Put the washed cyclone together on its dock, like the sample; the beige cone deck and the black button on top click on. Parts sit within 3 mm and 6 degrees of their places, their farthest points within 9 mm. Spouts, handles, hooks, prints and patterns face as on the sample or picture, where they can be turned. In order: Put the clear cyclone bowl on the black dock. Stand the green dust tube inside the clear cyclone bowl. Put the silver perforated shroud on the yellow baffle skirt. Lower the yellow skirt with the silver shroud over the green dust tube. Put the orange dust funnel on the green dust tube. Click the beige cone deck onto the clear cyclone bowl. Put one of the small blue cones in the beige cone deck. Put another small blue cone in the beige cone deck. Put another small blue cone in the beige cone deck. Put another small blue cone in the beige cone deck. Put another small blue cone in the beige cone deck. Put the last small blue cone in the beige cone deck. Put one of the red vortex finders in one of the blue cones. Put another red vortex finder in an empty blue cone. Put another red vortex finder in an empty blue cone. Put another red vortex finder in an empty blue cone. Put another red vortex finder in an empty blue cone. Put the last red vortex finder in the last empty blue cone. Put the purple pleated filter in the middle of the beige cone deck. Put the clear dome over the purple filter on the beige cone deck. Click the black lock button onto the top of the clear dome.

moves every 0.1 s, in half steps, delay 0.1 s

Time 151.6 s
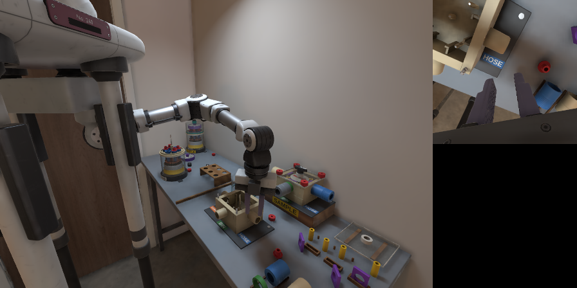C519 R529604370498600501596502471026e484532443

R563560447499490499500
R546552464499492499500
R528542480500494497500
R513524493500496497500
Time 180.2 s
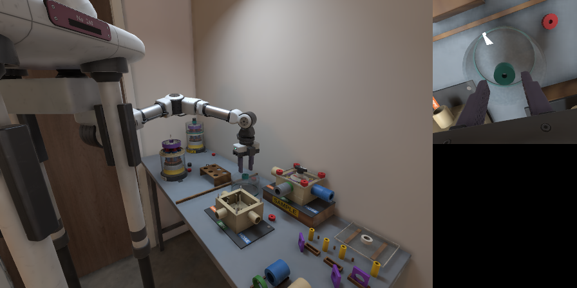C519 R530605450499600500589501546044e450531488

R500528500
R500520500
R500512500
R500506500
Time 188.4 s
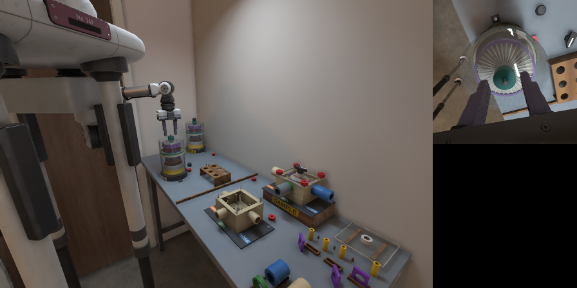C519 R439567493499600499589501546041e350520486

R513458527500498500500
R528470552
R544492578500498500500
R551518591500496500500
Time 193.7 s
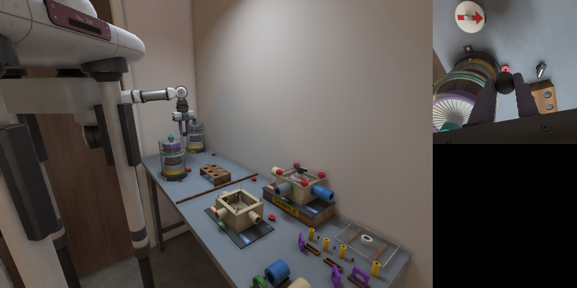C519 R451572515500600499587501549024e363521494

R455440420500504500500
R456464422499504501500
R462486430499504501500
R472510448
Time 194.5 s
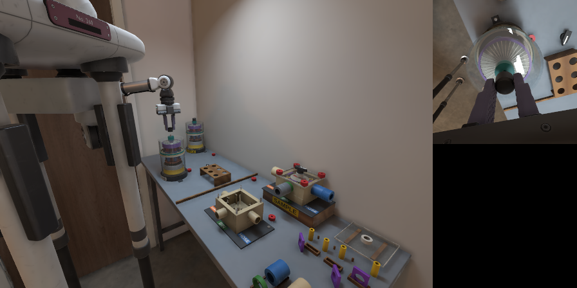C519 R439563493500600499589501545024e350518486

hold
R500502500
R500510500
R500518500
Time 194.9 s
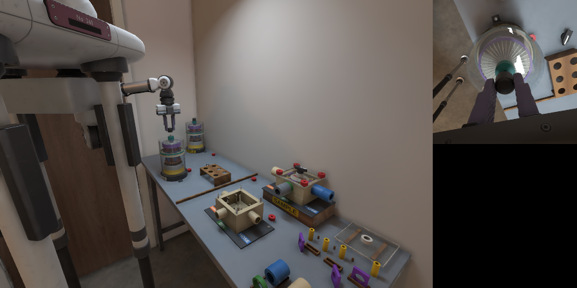C519 R439564493500600499589501545024e350519486

R500522500
R500520500
R500516500
R500512500
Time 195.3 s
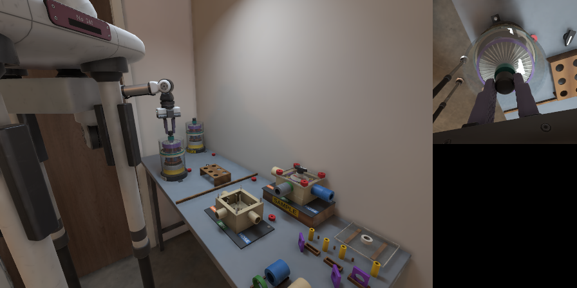C519 R439568493500600499589501545024e350521486

R500508500
hold
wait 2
R500508500
R500514500
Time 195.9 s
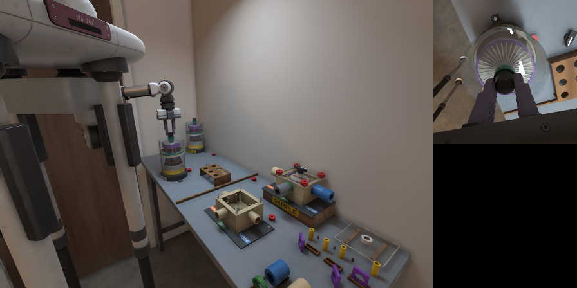C519 R439569493500600499589501545024e349521486

R500520500
R500526500
R500530500
R500532500
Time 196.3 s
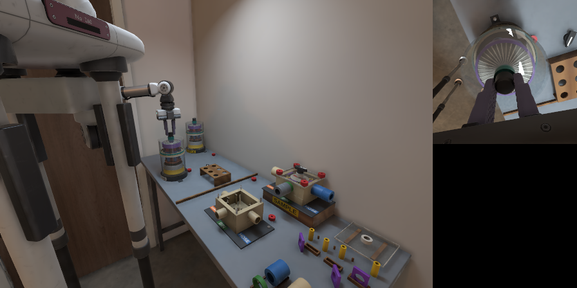C519 R439570493500600500589500545024e349521486

R500532500
R500530500
R500520500
R500508500
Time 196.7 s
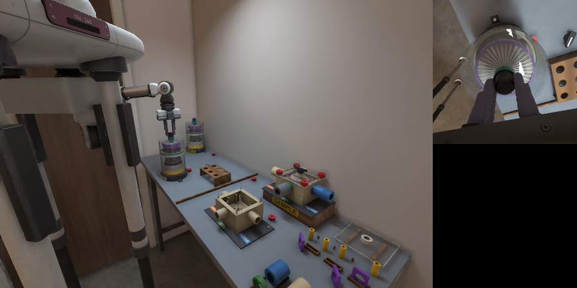C519 R439570493500600500589500545024e349521486

R500496500
R500486500
hold
hold
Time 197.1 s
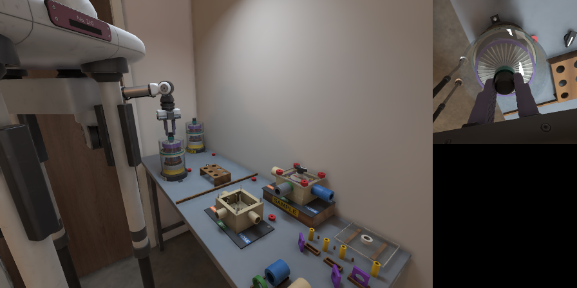C519 R439569493500600499589501545024e350521486

R500492500
hold
hold
R500496500500502500500
R501500501
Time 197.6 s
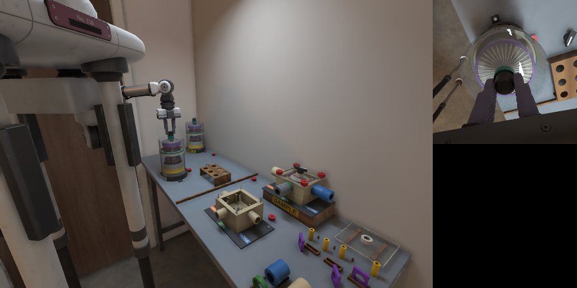C519 R439569493500600499589501545024e350521486

R500504500
R500506500
R499504499
hold
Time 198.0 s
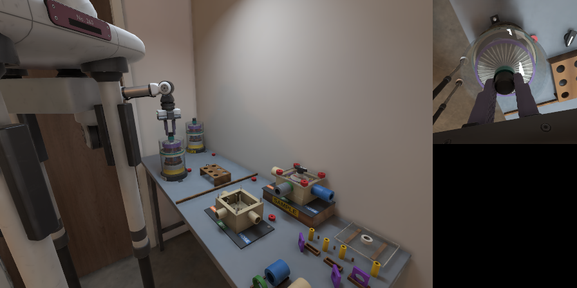C519 R439570493500600499590501544024e350521486

hold
hold
R500502500500500500512
hold
hold
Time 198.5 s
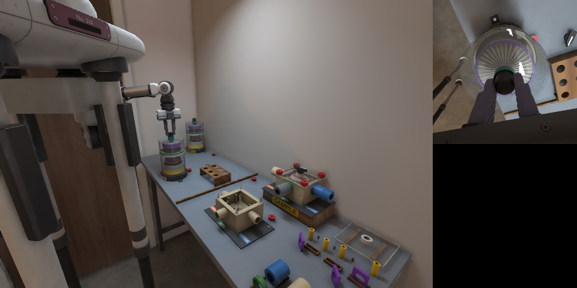C519 R439570493500600499590500544024e349522486

hold
R500500500
hold
R500488500
R500468500
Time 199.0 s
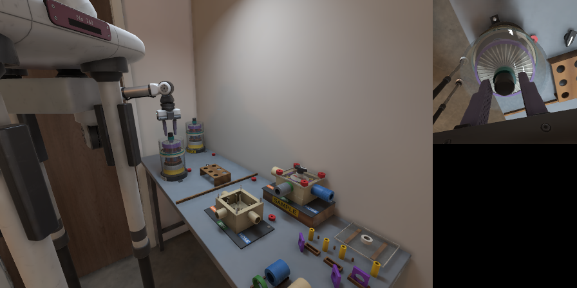C519 R439570493500600499590501544036e349521486

R496446490
R488432478
R482434469
R482446469500498500500
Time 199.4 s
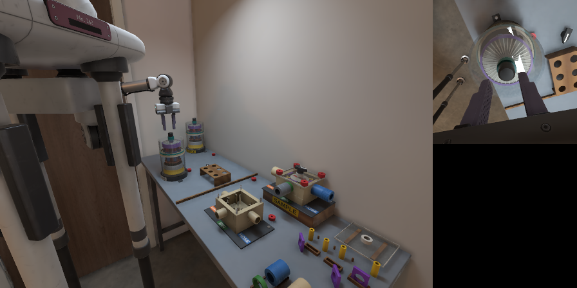C519 R438558491500600499590500544036e348516484

R488466478
R496484490
R500496497
hold
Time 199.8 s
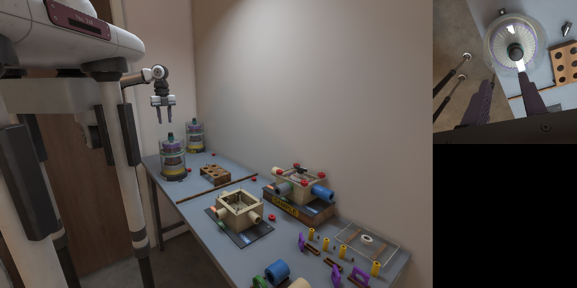C519 R436552487500600499589500545036e347513482

hold
hold
hold
hold
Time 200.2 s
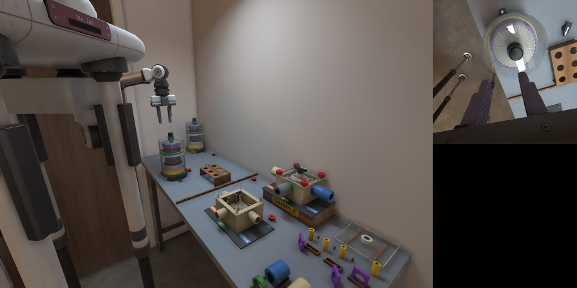C519 R436552487500600499589500545036e348513482

hold
hold
hold
hold
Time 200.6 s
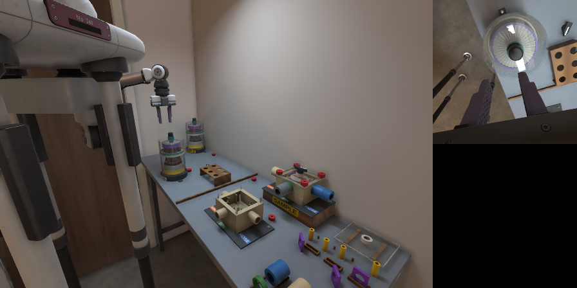C519 R436552487500600499589501545036e348513482

done
